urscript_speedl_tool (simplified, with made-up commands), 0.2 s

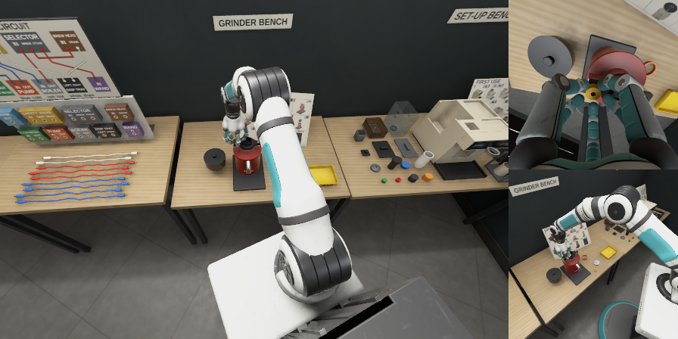R -88 776 724, 0 100 0, 81 0 -59, 32, tips 0 -24 147, 23 -7 146, 14 20 146, -14 19 146, -23 -7 147. Base. Camera 1007, 0 82 58, 100 0 0

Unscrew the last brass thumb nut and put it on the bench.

speedl(in_tool([0.002, 0.001, 0.028, -0.01, 0.00, 1.36]), a=5)
rq_move(203)
set_thumb([0.000, 0.000, 0.000])
set_index([0.000, 0.000, 0.000])
set_middle([0.000, 0.000, 0.000])
set_ring([0.000, 0.000, 0.000])
set_little([0.000, 0.000, 0.000])
set_base([0.000, 0.000, 0.00])
